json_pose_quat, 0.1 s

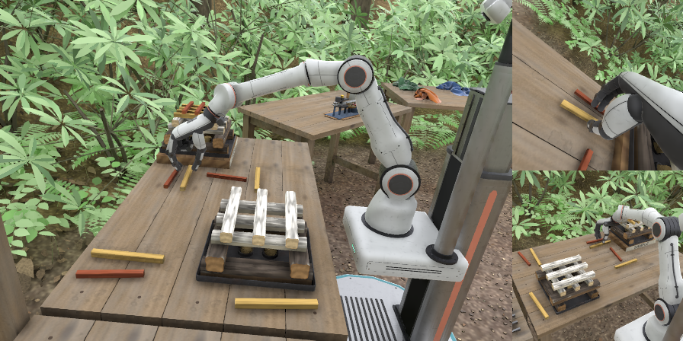R 770 -101 58, 3 1 -100, 100 6 3, 33, tips 21 39 177, 34 94 178, 9 94 178, -14 57 94, -30 55 85. Base. Camera 493 1058 600, 2 -91 -42, -100 -5 6
{"arm": {"position": [0.770, -0.101, 0.058], "rotation": [0.008, 0.685, 0.728, 0.012], "gripper": 0.033, "thumb": [0.021, 0.039, 0.177], "index": [0.034, 0.094, 0.178], "middle": [0.009, 0.094, 0.178], "ring": [-0.014, 0.057, 0.094], "little": [-0.030, 0.055, 0.085]}, "base": [0.000, 0.000, 0.000]}

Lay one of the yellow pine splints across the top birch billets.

{"arm": {"position": [0.769, -0.101, 0.039], "gripper": 0.025, "thumb": [0.022, 0.043, 0.176], "index": [0.034, 0.090, 0.178], "middle": [0.009, 0.091, 0.178], "ring": [-0.014, 0.057, 0.093], "little": [-0.031, 0.056, 0.084]}}
